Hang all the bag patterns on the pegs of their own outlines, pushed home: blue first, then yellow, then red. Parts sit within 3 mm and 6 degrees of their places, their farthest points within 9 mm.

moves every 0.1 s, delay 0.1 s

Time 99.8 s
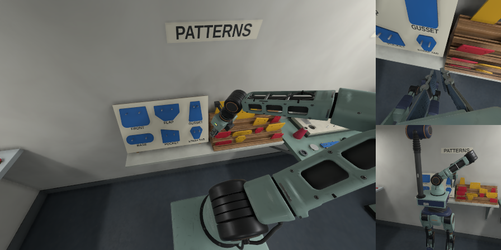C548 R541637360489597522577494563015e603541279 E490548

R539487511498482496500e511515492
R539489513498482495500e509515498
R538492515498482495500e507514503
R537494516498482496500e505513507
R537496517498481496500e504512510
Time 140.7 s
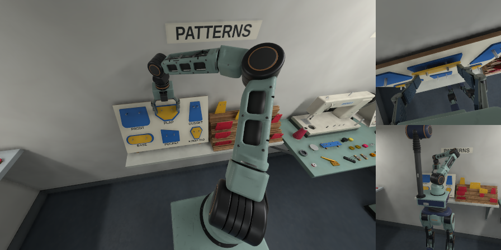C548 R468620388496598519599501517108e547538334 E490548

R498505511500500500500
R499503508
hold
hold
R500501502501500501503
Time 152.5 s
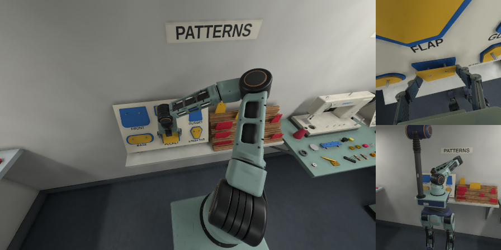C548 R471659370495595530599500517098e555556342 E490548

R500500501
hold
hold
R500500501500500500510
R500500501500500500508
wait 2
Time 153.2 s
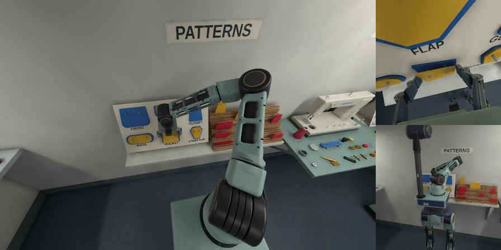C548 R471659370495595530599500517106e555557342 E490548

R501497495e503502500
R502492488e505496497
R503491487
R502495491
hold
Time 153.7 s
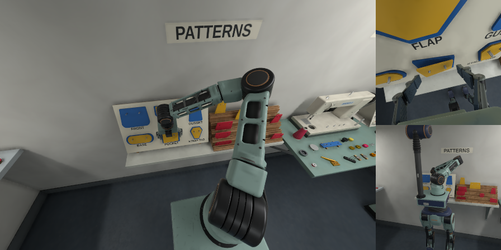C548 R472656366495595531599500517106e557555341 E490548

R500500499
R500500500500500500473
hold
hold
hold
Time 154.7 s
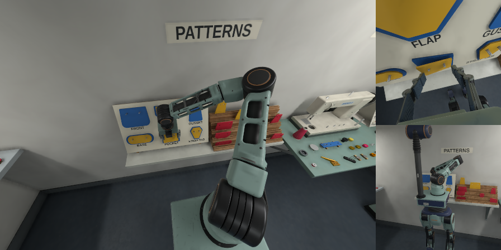C548 R472656366495595530599500516079e556555341 E490548

R498507514
R498507514
R498504509
R499503507
hold
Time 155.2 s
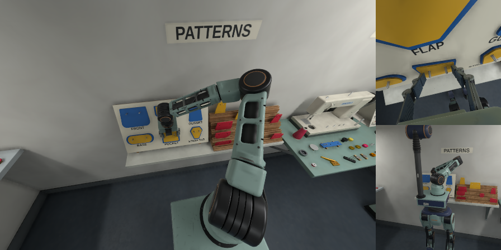C548 R471658371495595530599500517080e555557343 E490548

hold
R500500500501500500540e502502500
R502496493501500500540
R505490481500500500540
R510484471500500500540
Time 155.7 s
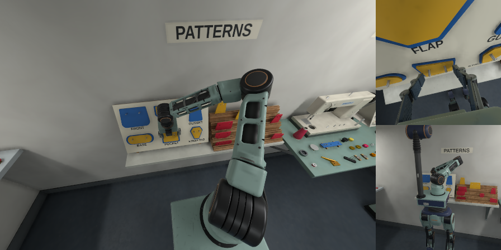C548 R472656367495595530599500517099e557555340 E490548

R520479468501500500539e520480482
R528475470e529479475
R537474476e537479468
R543475484500500500500e544481460
R547476492501501500500e547487455
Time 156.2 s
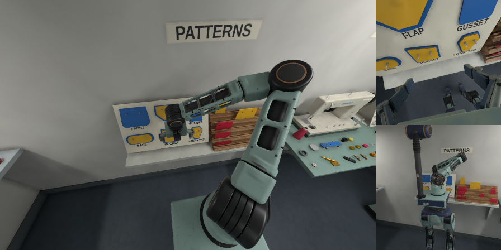C548 R489643353495595532599500517138e574544325 E490548

R549478497e547493451
R549480501501500500500e545499449
R549481505502500500500e542504448
R550482507502500500500e538509447
R550483509502500499500e533511448
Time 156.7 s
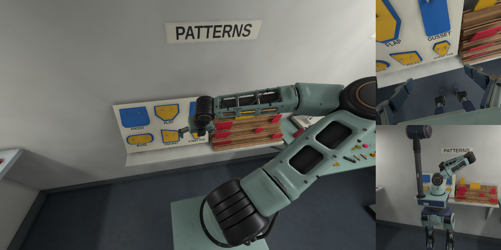C548 R515632354493593535599500517138e598544296 E490548

R550484510502500499500e527514451
R549485512502501500500e523516454
R549486513503501500500e517516459
R548487515503500500500e514516464
R548488516503500500500e511517469
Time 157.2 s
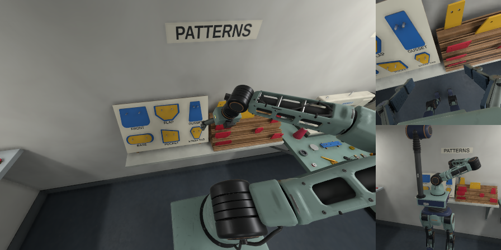C548 R543623361493592540599500517138e611554272 E490548

R549489517503501500500e509517473
R548491518504501500500e507516478
R548492519504500500500e506516482
R548493521504500500500e505515488
R548494523505500500500e505517492
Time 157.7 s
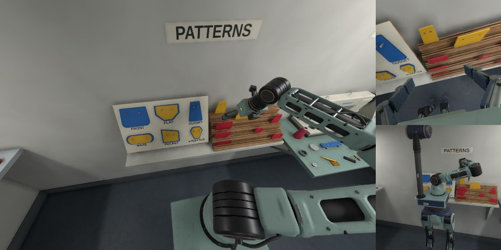C548 R570618371491589546598501517138e615563261 E490548

R546497524506500500500e505518496
R545500526506501501500e505519499
R543505529506501501500e504519506
R540510532507501500500e504522510
R532518535507500500500e504525514
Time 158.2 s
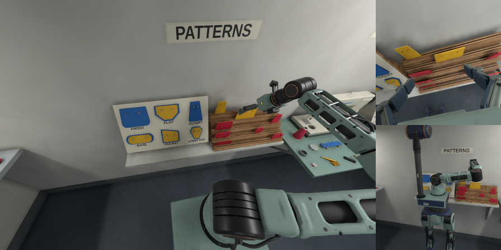C548 R594620386490583555599501517138e617575262 E490548

R524524535506500500500e503525517
R513526530504501500500
R505523524503501500500
R500516516
R499511509
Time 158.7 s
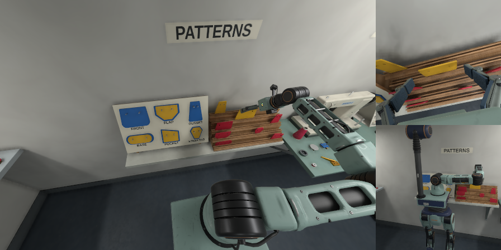C548 R601632400489579560598501517138e618584271 E490548

R499506505
R499503503
hold
hold
hold
R499504503
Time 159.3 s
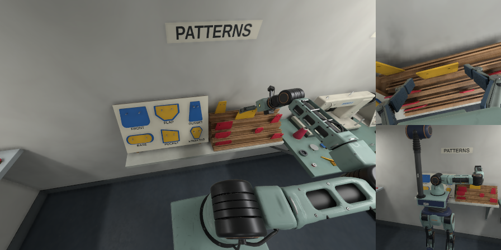C548 R601634402489579560599500517138e618585272 E490548

R498508506
R497511508e499508508
R498512509
R499511508
R499507506
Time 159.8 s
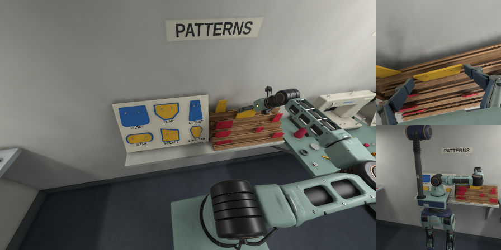C548 R600637406489579560599500517138e617586276 E490548

R500505503
R500502502
hold
hold
R499500500501500500481
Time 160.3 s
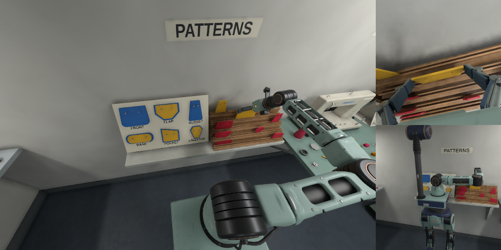C548 R600639407489579560599500517138e617587277 E490548

hold
hold
hold
hold
hold
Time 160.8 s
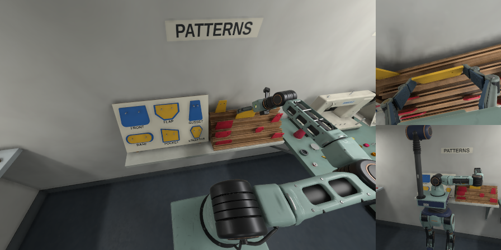C548 R600639407489579561599500517130e617587277 E490548

hold
hold
R500494500
R500485500
R498473499
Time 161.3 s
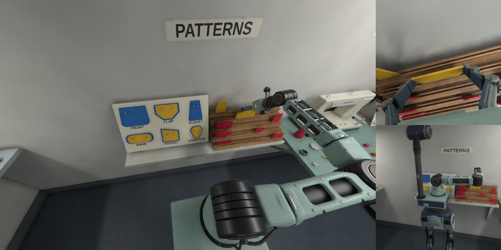C548 R600636407489579561599500517130e617585277 E490548

R493466497499500500500
R483461493498500500500
R473459489497500499500e497471500
R464465485496500499500e496472502
R458473484495500499500e494472505
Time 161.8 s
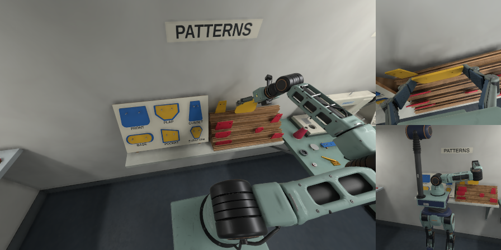C548 R589618402491581558599500516130e616572277 E490548

R454479483494500500500
R452482482494499500500
R451486482495499499500e490476509
R450488482495500499500e490478511
R450491482495500500500e489479513
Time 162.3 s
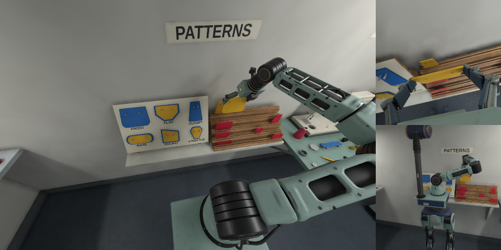C548 R562608392492587550599500516130e610557281 E490548

R450492482496499500500e487478514
R451494482496499500500e486480515
R450494483496500500500e484480518
R449495483496500500500e481480520
R449496483497500500500e479480521
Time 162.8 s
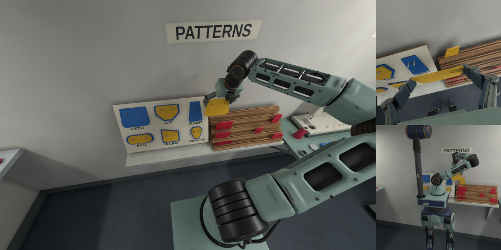C548 R534605383493590543599500516130e601545290 E490548

R449497483497499500500e477480522
R449497484497499500500e474480524
R448498484497500500500e472482525
R448499484497500500500e469483525
R449500485497499500500e467484524
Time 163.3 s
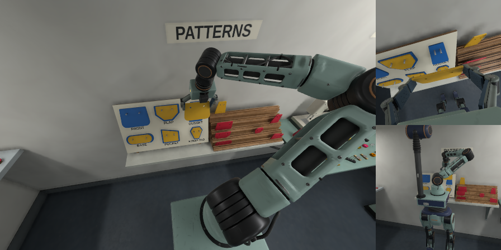C548 R506604374494592538599500516130e586534303 E490548

R449500486497499500500e464485524
R449501486497500500500e462487524
R447501486497500500500e459489523
R448502488498499500500e458491522
R447503488497499501500e456494521
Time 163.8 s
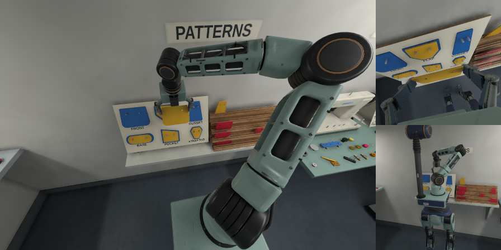C548 R477604366495594533599499517130e564527316 E490548

R448503490497500501500e455497520
R447504491498500500500e454501520
R447505493498500500500e453505520
R447507495497500500500e452509519
R447509499497499501500e452513518
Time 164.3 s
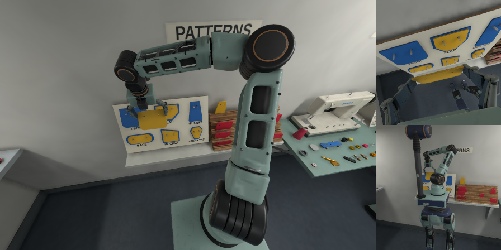C548 R448607361496596527599499516130e537528328 E490548

R448511504498499501500e453517517
R451514512498500501500e454523517
R458517520498500500500e459525515
R469517525e469524512
R481514525
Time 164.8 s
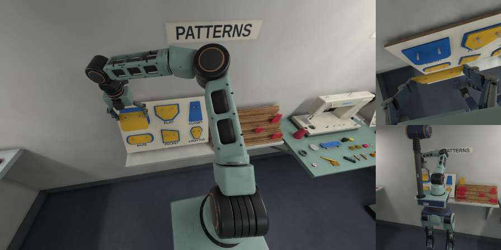C548 R424615369497597522599499516130e513540336 E490548

R491510520
R497506514
R499503508
R500501504
hold
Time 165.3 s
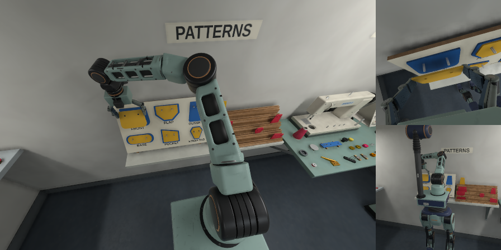C548 R421619375496597523599500516130e509544338 E490548

R500500501
hold
hold
R499501503499499501500
R499502506498499501500
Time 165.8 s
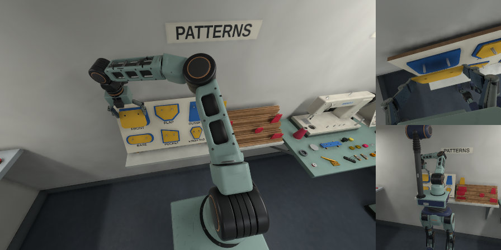C548 R421619376496597523599500517130e509545338 E490548

R499503507
R499502505499500500500
R498502506
R499503508
R499504508
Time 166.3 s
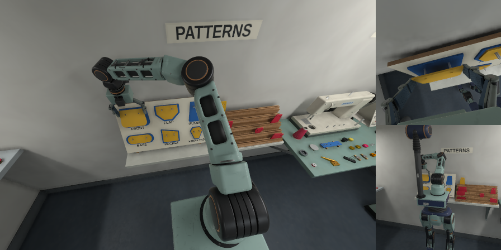C548 R420621380496598520598501517130e508547339 E490548

R499502506
hold
R500500503
hold
R500500502
R500500502500501500510
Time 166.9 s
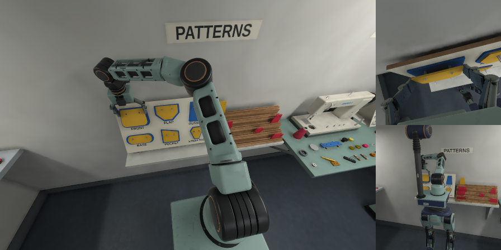C548 R420621381495598520598501518130e507548339 E490548

hold
hold
hold
R500499498
R502496490e506496499
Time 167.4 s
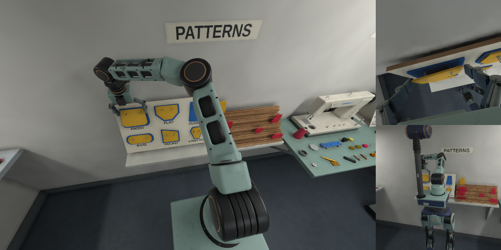C548 R420621381496598520599501517138e507548339 E490548

R503492482e509492498
R503493485
R501496493
R500499498500500500500
hold
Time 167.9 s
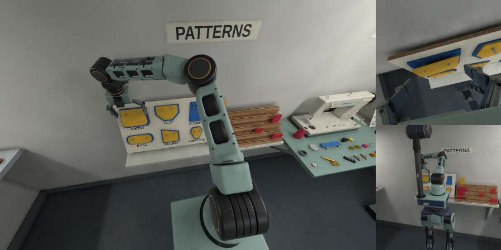C548 R421619375495598521599501517138e510545338 E490548

hold
R500501500500500500473
R500501500
hold
hold
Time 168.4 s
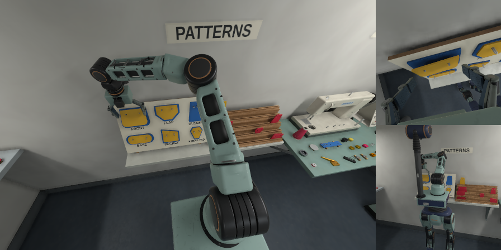C548 R421619375495598521599501517118e510545338 E490548

hold
hold
R500500501
R499503507
R498506512
R497508515
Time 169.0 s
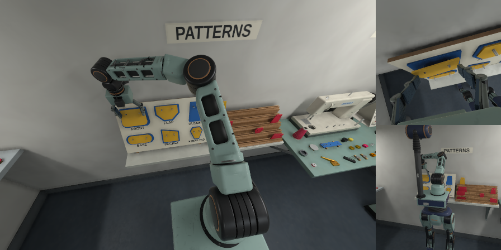C548 R421620378495598521598501517111e509546339 E490548

R497507516
R498506512
hold
hold
R500500500500499500504
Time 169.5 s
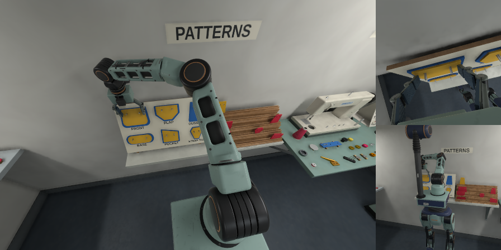C548 R420621381496598521599501517111e506548340 E490548

R502497493e507496499
R506491481e513489497
R512484470501500501460e518481493
R520480465501500500460e526475490
R530480466501500500460e533473487
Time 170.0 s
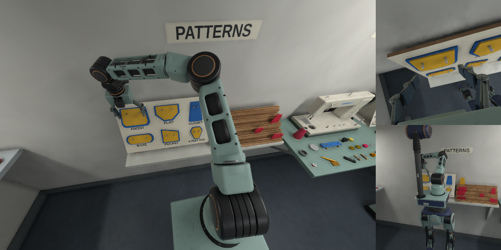C548 R425615370495597522598501517104e515540337 E490548

R539481472501500500467e541472485
R546483478501500500500e545475482
R550485485501500500500e548478480
R551487491502500500500e548483479
R553489496502500499500e549487478
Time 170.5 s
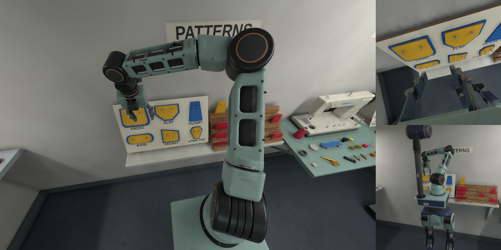C548 R450606359494596526598502518071e540527326 E490548

R553491498502500500500e549491477
R553492501503501500500e549496476
R555492504503501500500e549501475
R554494506503500500500e548505474
R553495507504500500500e546509474
